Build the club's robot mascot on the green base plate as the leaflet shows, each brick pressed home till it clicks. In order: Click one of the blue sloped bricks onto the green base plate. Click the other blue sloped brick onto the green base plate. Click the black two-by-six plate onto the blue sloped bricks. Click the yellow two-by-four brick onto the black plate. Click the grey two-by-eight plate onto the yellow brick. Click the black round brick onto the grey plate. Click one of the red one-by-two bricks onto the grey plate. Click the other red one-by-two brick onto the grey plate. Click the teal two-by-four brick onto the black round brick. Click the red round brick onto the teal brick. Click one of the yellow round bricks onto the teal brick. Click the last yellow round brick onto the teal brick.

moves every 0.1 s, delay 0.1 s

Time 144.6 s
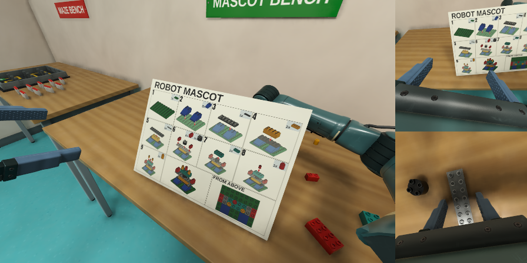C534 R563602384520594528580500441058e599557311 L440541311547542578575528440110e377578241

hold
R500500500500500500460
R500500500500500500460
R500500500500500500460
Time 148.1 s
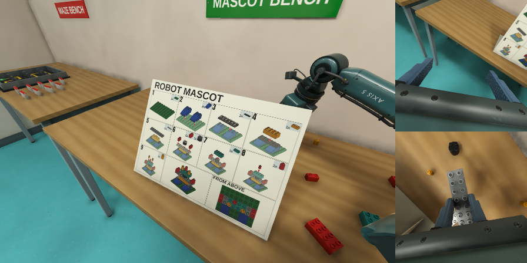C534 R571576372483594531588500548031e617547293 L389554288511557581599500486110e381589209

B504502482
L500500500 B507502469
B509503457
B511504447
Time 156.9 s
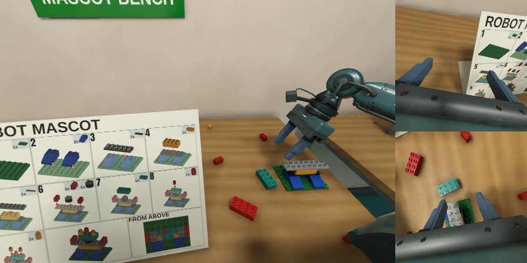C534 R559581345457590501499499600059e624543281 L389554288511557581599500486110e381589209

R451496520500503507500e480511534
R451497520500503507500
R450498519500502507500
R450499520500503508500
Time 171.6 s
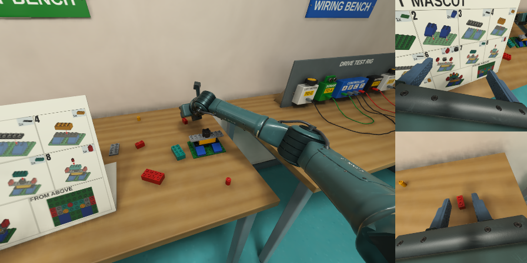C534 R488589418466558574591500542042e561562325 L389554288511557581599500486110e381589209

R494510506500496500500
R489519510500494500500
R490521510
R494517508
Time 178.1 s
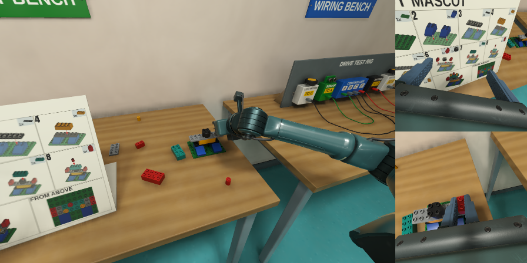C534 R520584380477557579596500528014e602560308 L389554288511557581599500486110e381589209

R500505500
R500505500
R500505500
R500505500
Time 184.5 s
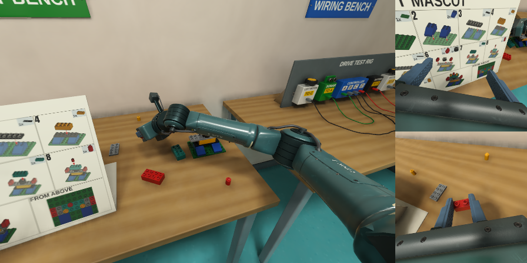C534 R451583374432555548557499582030e560563325 L389554288511557581599500486110e381589209

R539488486500481500500
R541492485500481500500
R542495485499481500500
R542498485499481500500
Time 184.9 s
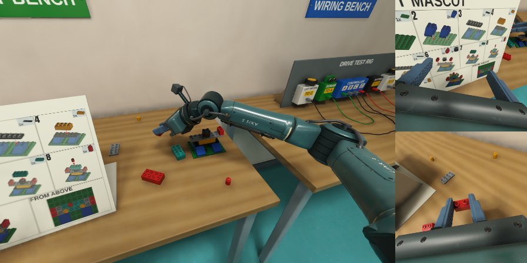C534 R468577367421554528533500594030e579559322 L389554288511557581599500486110e381589209

R542499484500481500500
R543501484500481500500
R544502485499480501500
R543503485499481501500
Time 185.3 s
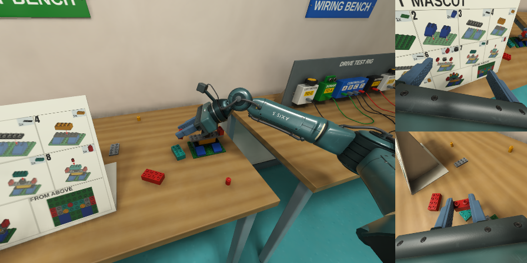C534 R486576361417555506507499600030e592560315 L389554288511557581599500486110e381589209

R541504486500482500500
R538504487500484500500
R530503489499487500500
R522502493499490500500
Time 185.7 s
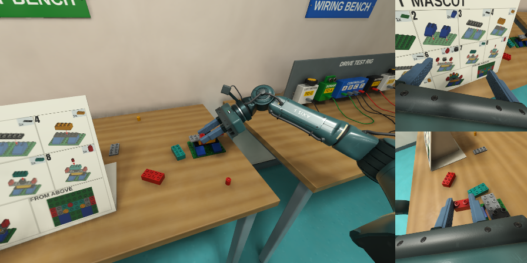C534 R504578355417554484481499598030e600561309 L389554288511557581599500486110e381589209

R512502496500494499500
hold
hold
hold
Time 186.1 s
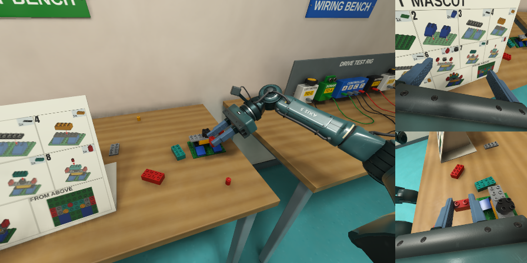C534 R510578353420555476472500596030e601561308 L389554288511557581599500486110e381589209

R486500515
R473499529
R466501534e459498527
R468503533
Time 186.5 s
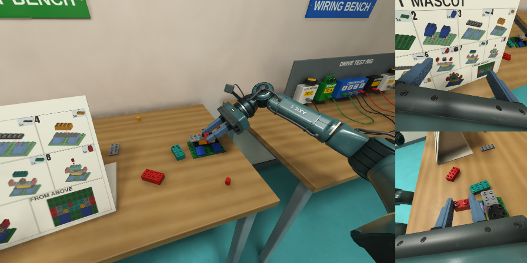C534 R504578359420554476472500596030e594562314 L389554288511557581599500486110e381589209

R476506525501501499500
R485510516
R493510508501501500500
R498507503
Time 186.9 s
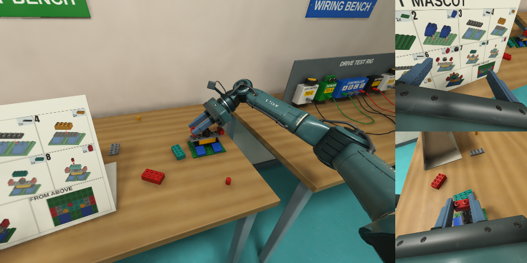C534 R494580369420555477472500596030e580561321 L389553288511557581599500486110e381589209

hold
R500501500
hold
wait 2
R499502499
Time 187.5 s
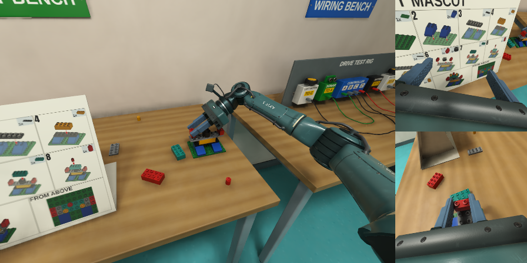C534 R493582370420555477472499596030e579561321 L389553288511557581599500486110e381589209

R498503499
R498504499
R499504499
R499503499
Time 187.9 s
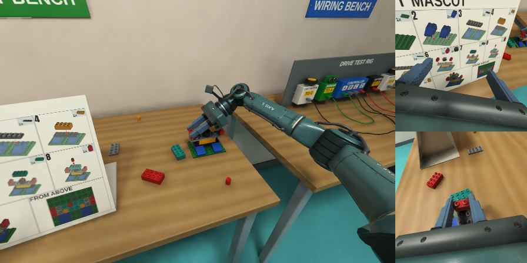C534 R492583370420555477472499596030e579562321 L389553288511557581599500486110e381589209

R500502500
R500502501
R500503501
hold
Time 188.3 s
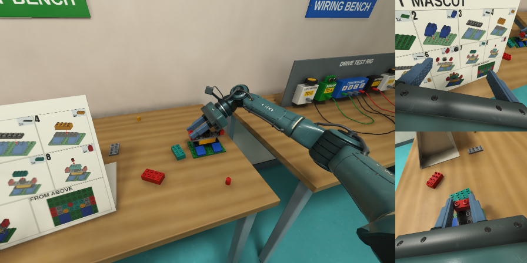C534 R492584370420555477472499596030e579562321 L389553288511557581599500486110e381589210

R500504500
hold
R500505500500500499500
hold
R500505500
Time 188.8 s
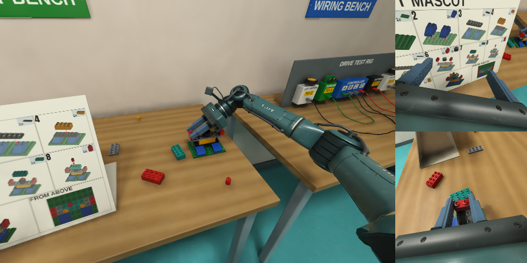C534 R492585370420555477472499596030e579563321 L389553288511557581599500486110e381589209

hold
R500505500
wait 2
R500503500
R500501500500500499510
R500500500500500500508
hold
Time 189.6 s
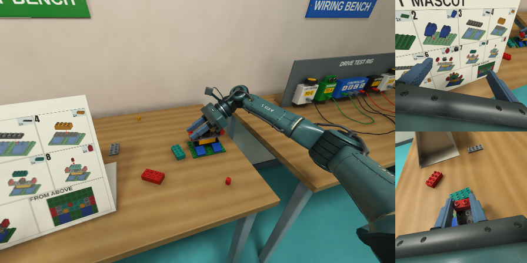C534 R492585370420556477472500596036e579563321 L389553288511557581599500486110e381589209

hold
hold
hold
R500489500
R501480499500501499500
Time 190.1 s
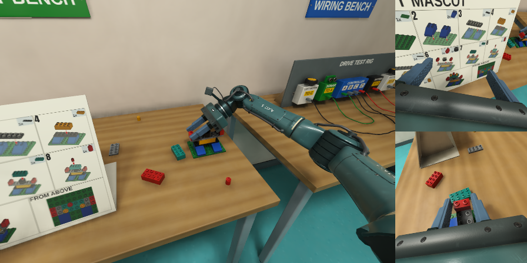C534 R492585370420555477472500596038e579563321 L389553288511557581599500486110e381589209

R502483493500506498500
R504492485500511498506
R506496479501515497500
R506496476500518496500
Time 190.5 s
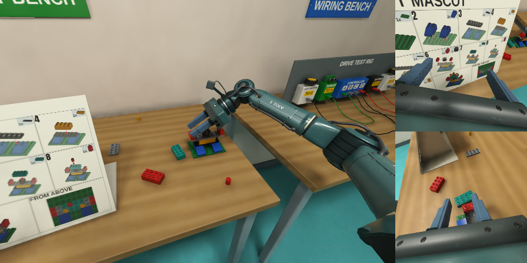C534 R493578365419557487484500599044e585560319 L389553288511557581599500486110e381589209

R506495475500518497500
R506496475500518497500
R505497474499518496500
R504497473499518496500
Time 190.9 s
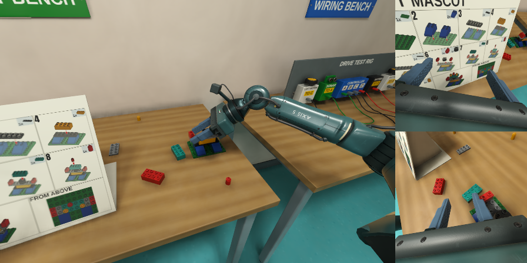C534 R496576355422561509511499599044e600556310 L389553288511557581599500486110e381589209

R503498473499518497500
R502499474499518497500
R497503476498518497500
R492507481498519497500
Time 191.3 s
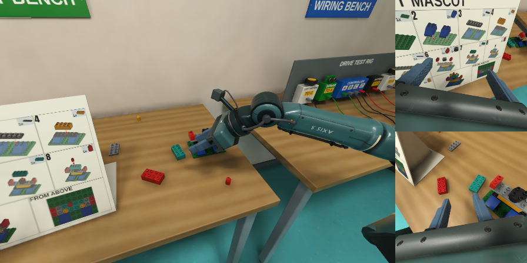C534 R497576343429565528537499593044e606552305 L389553288511557581599500486110e381589209

R487511495498519497500
R485514510498519497500
R485515520498519497500
R487514525498519497500
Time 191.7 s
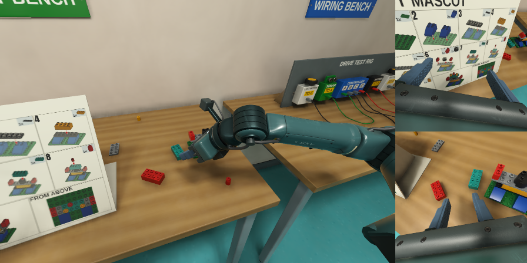C534 R491581343442569544561500580044e599555312 L389553288511557581599500486110e381589209

R489513526498518498500e469504517
R491512526498518498500e472504514
R492510525498517498500e472505512
R493509522498516498500
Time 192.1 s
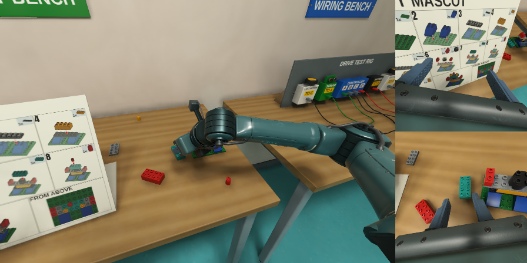C534 R487586354458572555580500560044e585558319 L389553288511557581599500486110e381589209

R495507518498513499500
R496505513499509499500
R498503507
hold
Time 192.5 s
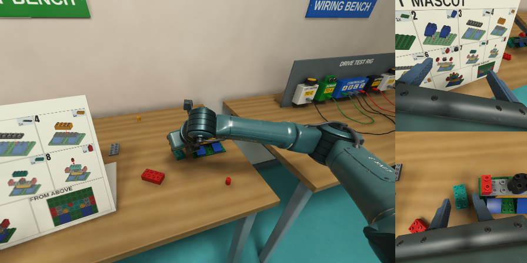C534 R484589361469574560589500546044e576559323 L389554288511557581599500486110e381589209

R500500500500500500500
hold
R499501501
R495510505
R491519510
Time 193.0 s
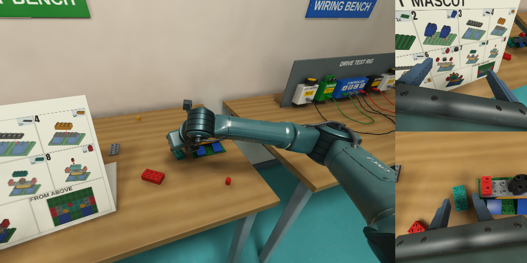C534 R484590362469574560589500546044e575559323 L389553288511557581599500486110e381589209

R491521511
R494516508
R497511504
R500507502
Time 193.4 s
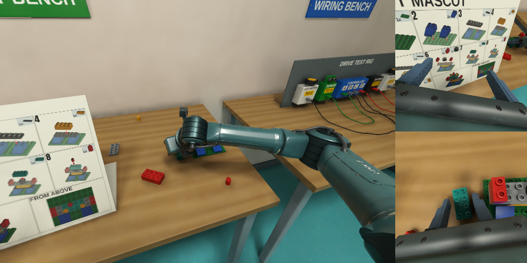C534 R481598366470574560589500546044e572563323 L389553288511557581599500486110e381589209

R500504500
hold
R500500500
R500500500500499500460
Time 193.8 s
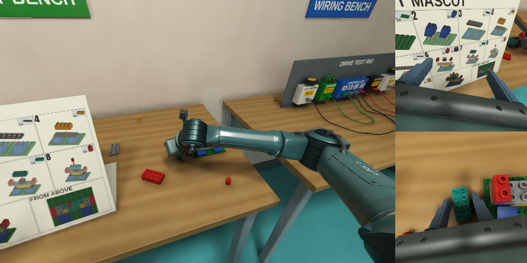C534 R481599366469574560589500546044e572564323 L389553288511557581599500486110e381589209

R500500500500500500460
R500500500500500500461
hold
hold
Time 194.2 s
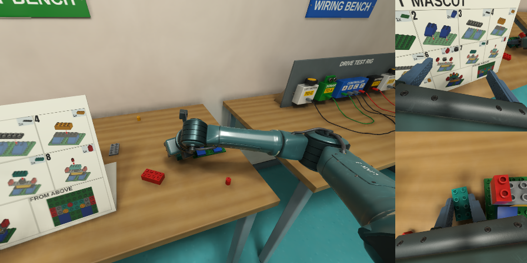C534 R481599366469574560589500546030e572564323 L389553288511557581599500486110e381589209

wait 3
R500489500
R500479499500499500500
R499478494499494500500
R498483489499489500500
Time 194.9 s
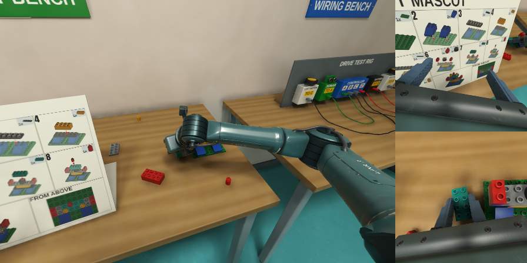C534 R481595366469574559588500547030e572562323 L389553288511557581599500486110e381589209

R499483486500485500500
R501481484500483501500e518486497
R506482484500482501500e524488494
R510483485500482500500e526490492
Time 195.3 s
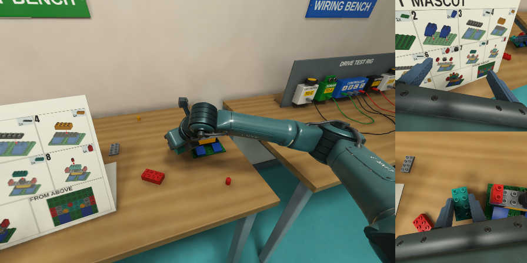C534 R481587360457574552577500564030e578557323 L389554288511557581599500486110e381589209

R514486487499482500500
R516487489499481500500
R519489491500481500500
R521491493500482500500
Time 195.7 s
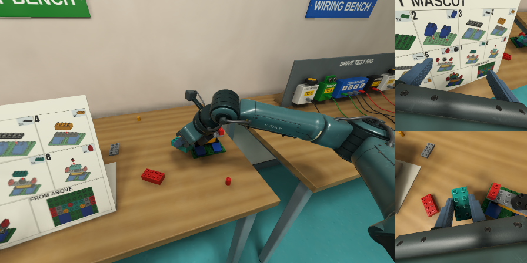C534 R486580354445574538557500582030e589554318 L389553288511557581599500486110e381589209

R521493495500482500500
R522494498500481500500
R522495500500482500500
R522496501499482500500
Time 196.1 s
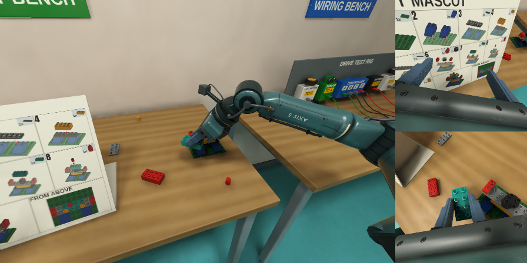C534 R495577352437574522533500594030e598552312 L389554288511557581599500486110e381589209

R521496502499481500500
R521497504500481501500
R521497507500481501500
R520497509500482500500
